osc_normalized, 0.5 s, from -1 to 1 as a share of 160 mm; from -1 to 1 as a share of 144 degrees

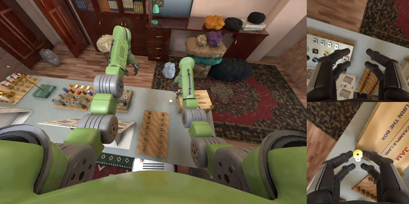R 597 -183 113, 0 0 -100, -83 -55 0, 20, tips 18 -18 147, 18 18 147, -18 14 146, -18 -14 146. L 682 176 223, 0 0 -100, 13 -99 0, 38, tips 19 27 147, 18 -27 147, -18 -27 146, -18 27 146. Base. Camera 104 1 753, 52 1 -85, 2 -100 0

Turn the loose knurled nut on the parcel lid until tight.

[0.114, -0.008, -0.004, 0.001, 0.000, -0.442, 0.97, 0.000, 0.048, -0.021, 0.000, -0.065, -0.028, 0.000, -0.059, -0.024, 0.000, 0.061, -0.029, 0.000, 0.000, 0.000, 0.000, 0.000, 0.000, 0.40, 0.000, 0.000, 0.000, 0.000, 0.000, 0.000, 0.000, 0.000, 0.000, 0.000, 0.000, 0.000, 0.000, 0.000, 0.000]
